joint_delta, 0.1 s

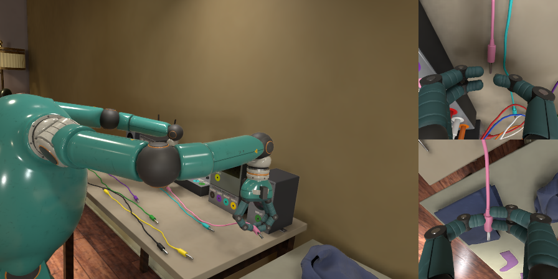R joints 42 90 -29 80 85 -97 23, 396 -601 137, -5 -12 -99, 93 -37 0, 5, tips 0 -12 128, 12 9 130, -12 11 130. L joints 88 20 -73 55 78 -91 40, 554 44 42, 2 14 -99, -98 22 2, 13, tips 0 16 129, 12 -15 131, -12 -15 130. Torso joints 486. Base. Camera -238 -1085 554, 66 72 -22, 75 -65 9

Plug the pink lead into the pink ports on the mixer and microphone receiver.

R500500500500500500500495t500516489i500487492m500486491 L498488499492497503503501t500500500i500500500m500500500 B500500500
